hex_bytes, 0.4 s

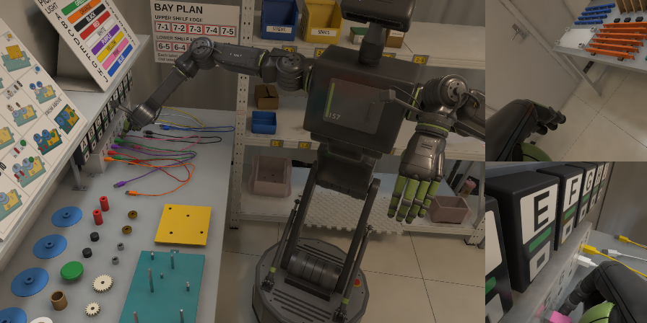R -417 841 1273, -50 87 2, -7 -6 100, 1, tips 16 36 124, 16 59 125, 7 45 63, -10 43 56, -22 42 50. L 354 516 598, 0 100 0, 44 0 90, 96, tips 15 12 123, 21 -106 124, 4 -106 125, -13 -107 122, -28 -104 102. Base. Camera 889, 3 60 80, 100 -6 0

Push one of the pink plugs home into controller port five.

81880A808800800800FFF8008008008008008008008008008008008008008008007FC800801800800800000800800800800800800800800800800800800800800800800800800
